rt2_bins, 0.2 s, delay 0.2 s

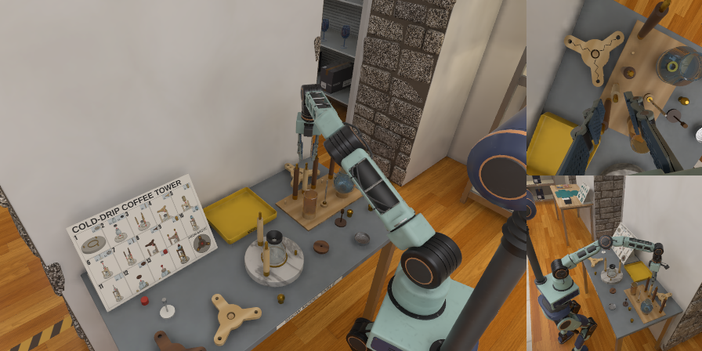R 568 -420 972, 3 -9 -100, -93 -37 0, 36. Base. Camera 62 721 1846, 42 -66 -62, -85 -53 -1

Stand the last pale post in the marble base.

0 128 128 104 128 128 128 189 128 128 128
